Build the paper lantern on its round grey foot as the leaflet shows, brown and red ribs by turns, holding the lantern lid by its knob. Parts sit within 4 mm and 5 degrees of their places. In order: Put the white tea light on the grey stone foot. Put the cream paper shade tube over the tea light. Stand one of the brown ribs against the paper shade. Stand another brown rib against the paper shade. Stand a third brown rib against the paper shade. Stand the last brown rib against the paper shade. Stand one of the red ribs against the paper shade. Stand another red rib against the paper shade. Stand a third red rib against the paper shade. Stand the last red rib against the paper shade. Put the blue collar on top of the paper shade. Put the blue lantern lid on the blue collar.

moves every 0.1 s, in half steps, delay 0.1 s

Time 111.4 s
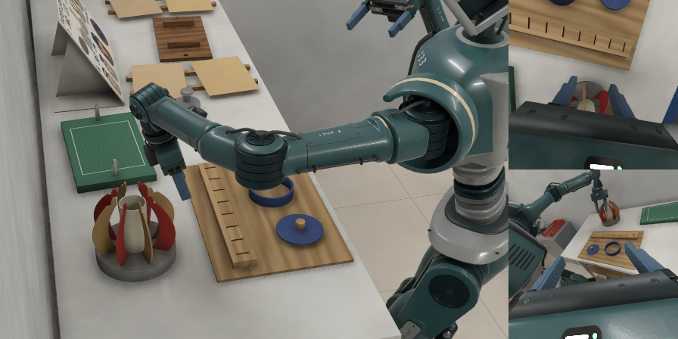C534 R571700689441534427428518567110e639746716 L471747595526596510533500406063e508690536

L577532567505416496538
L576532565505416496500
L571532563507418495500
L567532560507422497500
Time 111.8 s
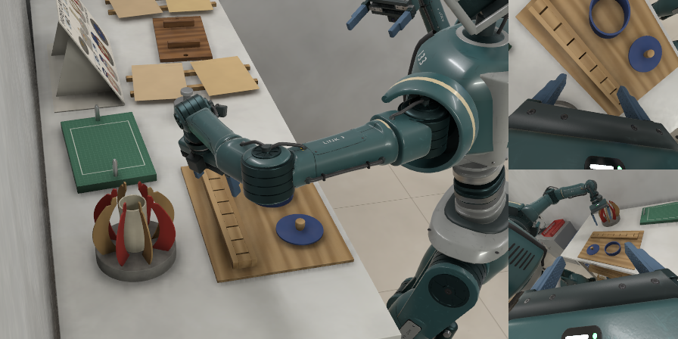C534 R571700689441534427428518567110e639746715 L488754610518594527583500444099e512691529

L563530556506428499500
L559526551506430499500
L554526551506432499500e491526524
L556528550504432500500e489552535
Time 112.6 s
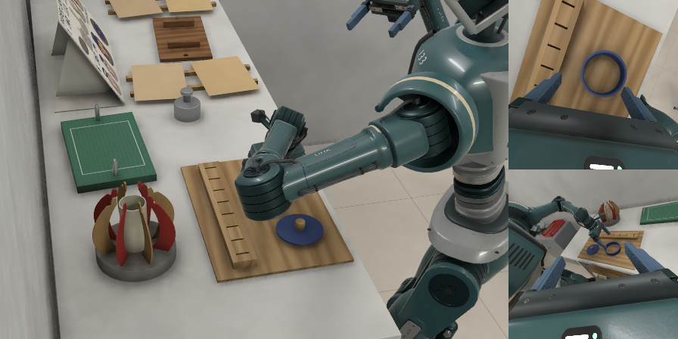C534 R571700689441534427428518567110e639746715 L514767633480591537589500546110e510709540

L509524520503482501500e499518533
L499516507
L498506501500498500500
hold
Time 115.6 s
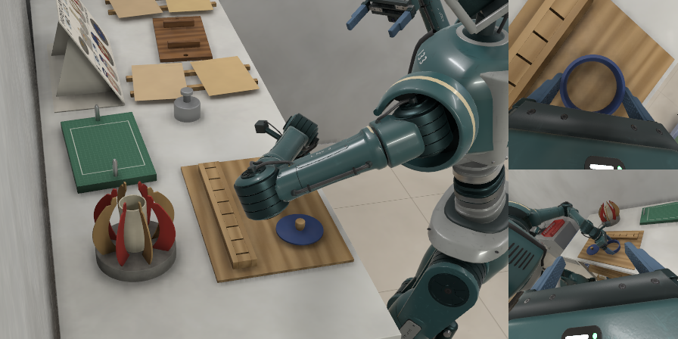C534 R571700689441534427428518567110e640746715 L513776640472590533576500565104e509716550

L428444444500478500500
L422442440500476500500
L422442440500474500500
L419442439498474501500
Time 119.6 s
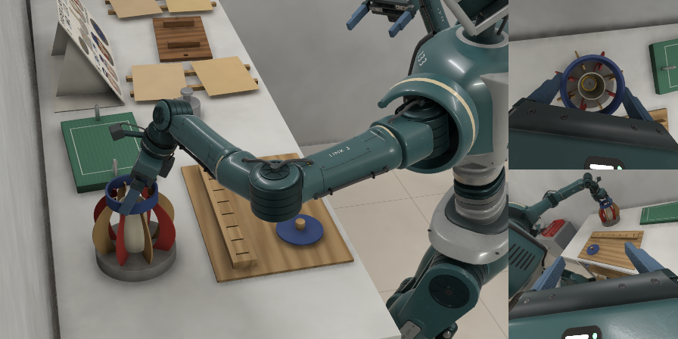C534 R571700689441534427428518567110e639746716 L442745584456590505509499600104e514696524

hold
hold
hold
L502496499
L502490499
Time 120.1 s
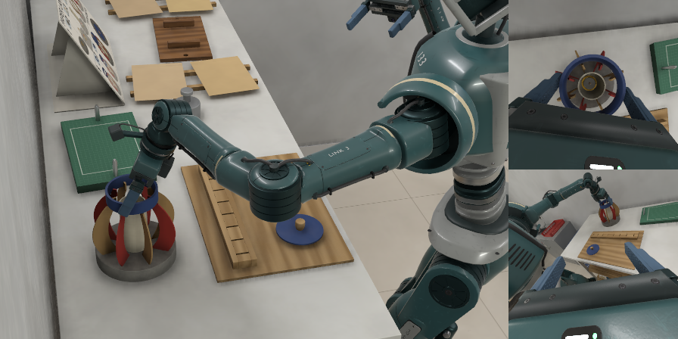C534 R571700689441534427428518567110e639746716 L442745584457590505509499600110e514696524

L504480498
L506468499
L508466499
L506474499
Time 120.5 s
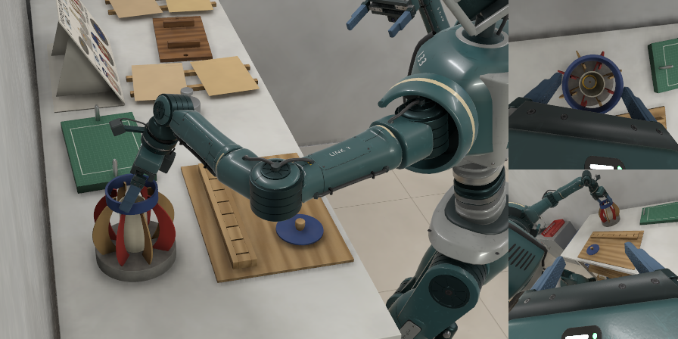C534 R571700689441534427428518567110e639746716 L443741584457590505509499600110e515695524

L504488498
L500496500
hold
hold
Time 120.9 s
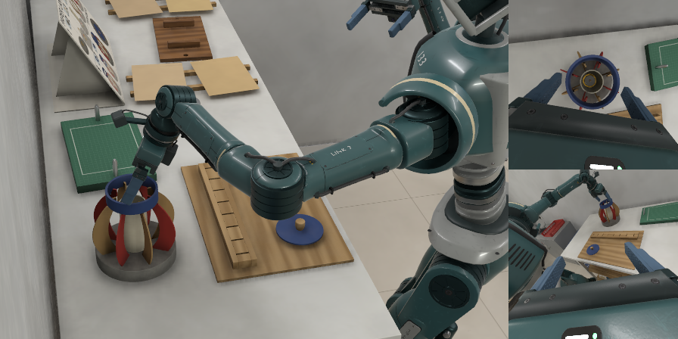C534 R571700689441534427428518567110e639746716 L444737584457590505509499600110e515694523

hold
L504486500500502500460
L512476503500508500460
L541484509500526500460
L573502517500546500460
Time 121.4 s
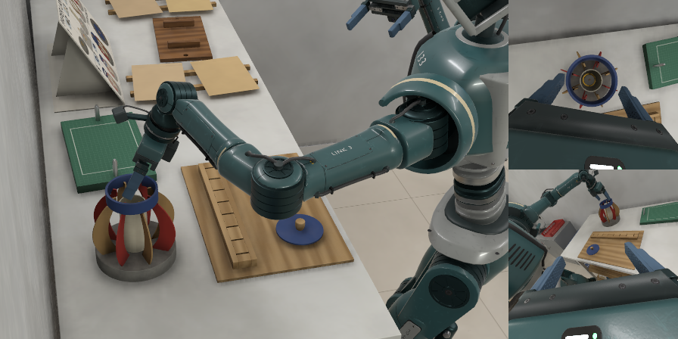C534 R571700689441534427428518567110e639746716 L445735584457590506512499599096e515693523

L596526522500560500460
L611544526499570498460
L618552527501574497467
L618552526501572497500
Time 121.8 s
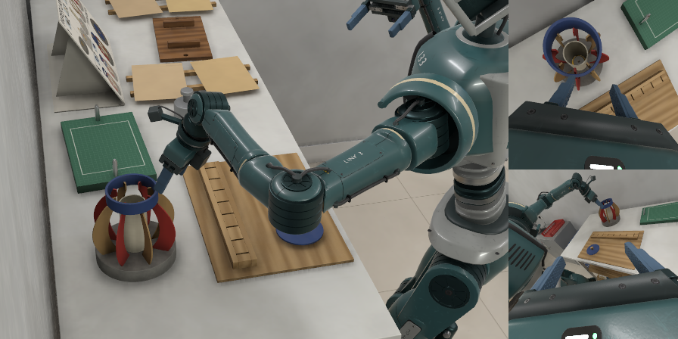C534 R571700689441534427428518567110e639746716 L465739589463590522553501585060e523693512

L620552525501572497500
L621554524501574497500
L620552525501574497500
L619550523501572497500e505500496
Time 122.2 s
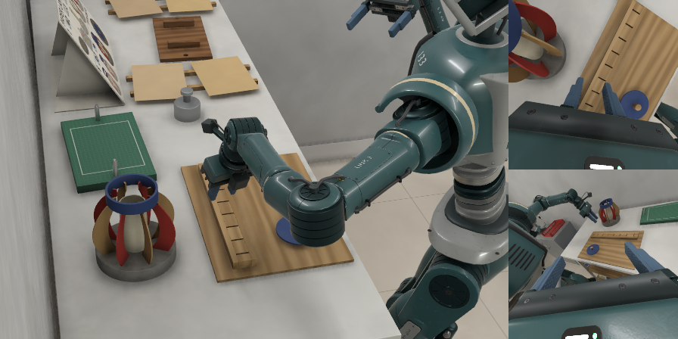C534 R571700689441534427428518567110e639746716 L491751595481590538590500544036e531693505

L620552520501572497500e496500502
L617550519500570500500e488510512
L605546516500564500500e485522515
L587540515501552497500e482524519
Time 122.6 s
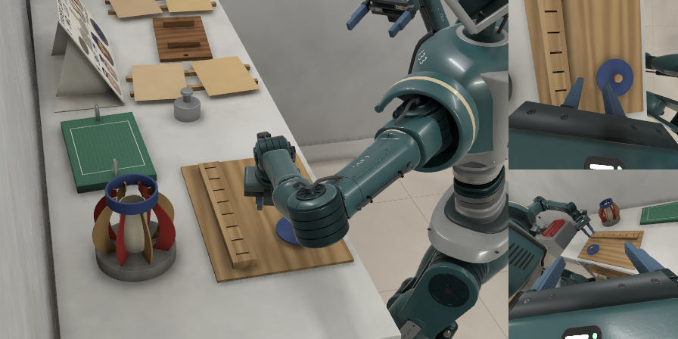C534 R571700689441534427428518567110e639746715 L517763600503591542600501491036e530694506

L553534512501532497500
L522526510500512500500
L507514506
L501504502500500500500
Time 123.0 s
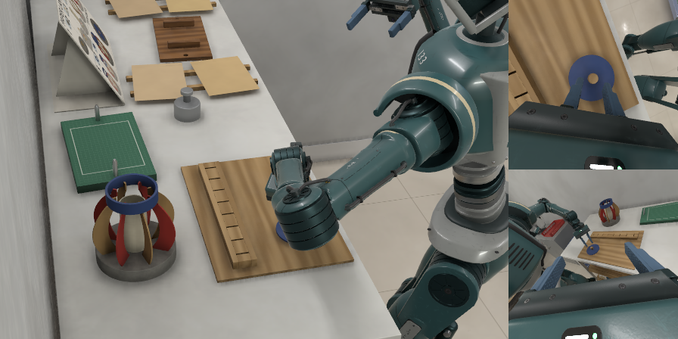C534 R571700689441534427428518567110e639746715 L530770603515591540594500465036e527698509

hold
hold
L500506504
L501514508
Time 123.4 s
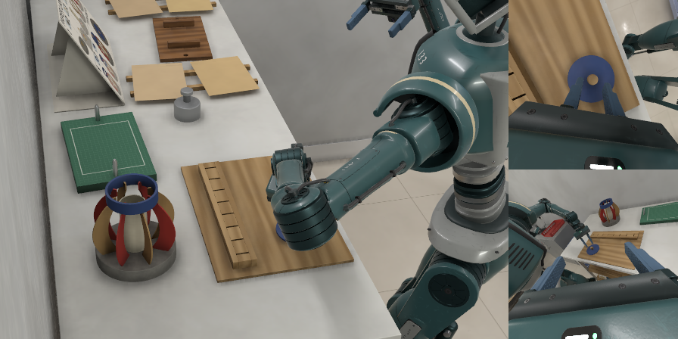C534 R571700689441534427428518567110e639746715 L530771603515591540594500465036e526698510

L502522510
L504524509
L503520507
L502514506
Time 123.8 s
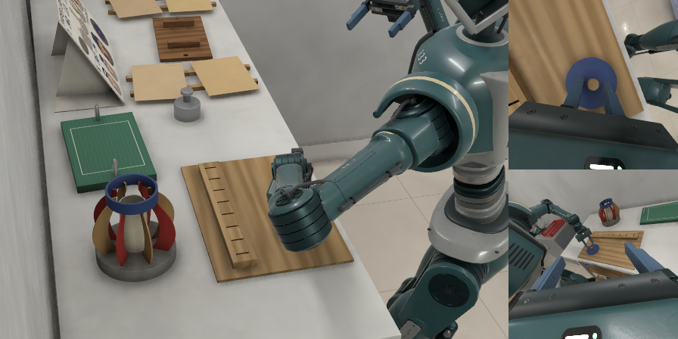C534 R571700689441534427428518567110e639746715 L531776605515591540594500465036e525701512

L502508504
hold
hold
L500500500500500500495
hold
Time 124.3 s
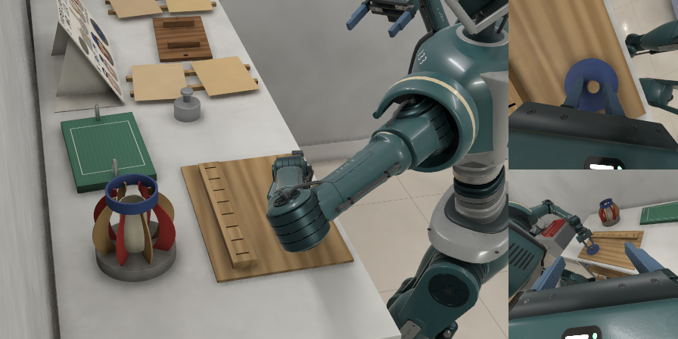C534 R571700689441534427428518567110e639746715 L531777606515591540594500465036e524702513

L500500500500500500495
hold
L500500500500500500495
hold
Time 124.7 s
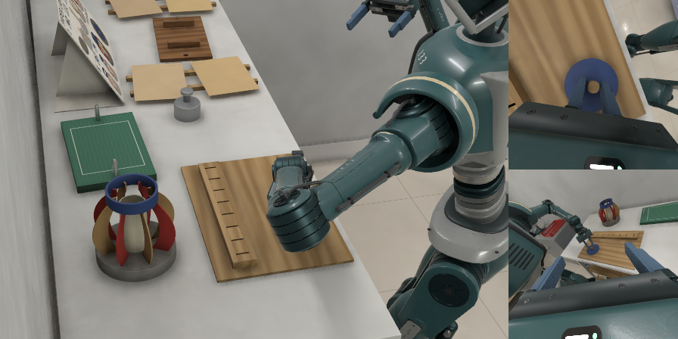C534 R571700689441534427428518567110e639746715 L531777606515591540594500465028e524702513

L500500500500500500495
hold
hold
hold
L500488500500500500495
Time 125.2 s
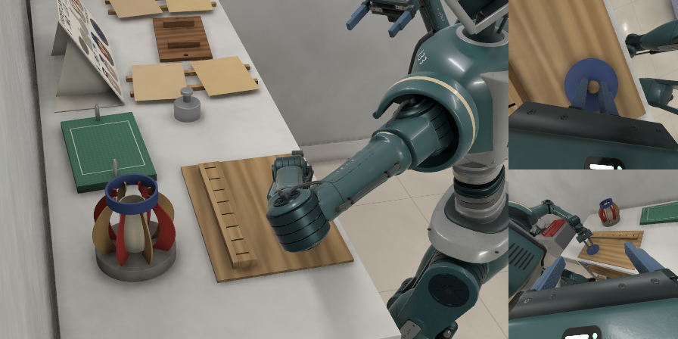C534 R571700689441534427428518567110e639746715 L531777606515591540594500465021e524702513

L497474499500498500500
L478456499501486502500
L455444497500472500500
L429438496500456500500
